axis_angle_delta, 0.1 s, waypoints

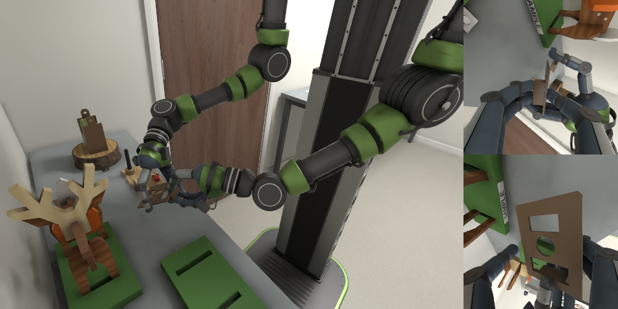R 476 -222 888, 26 50 -83, -91 -16 -38, 70, tips 0 -44 145, 12 42 146, -12 44 146. L 447 -201 915, 34 -77 -54, 35 -42 83, 14, tips 0 15 144, 12 -17 146, -12 -17 146. Base. Camera 715 191 1312, -66 -54 -52, -65 76 5

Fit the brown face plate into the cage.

right position: 0.3 -1.0 -0.6; rotation: -0.95 0.06 0.32 0.8; gripper: 7.1; thumb: 0.0 0.0 0.0; index: 0.0 0.1 0.0; middle: 0.0 -0.2 0.0
left position: -1.5 3.4 2.1; rotation: -0.76 -0.60 -0.25 0.3; gripper: 0.0; thumb: 0.0 -2.4 -1.2; index: 0.0 2.0 -0.8; middle: 0.0 2.0 -0.8
base: -0.1 0.0 0.0
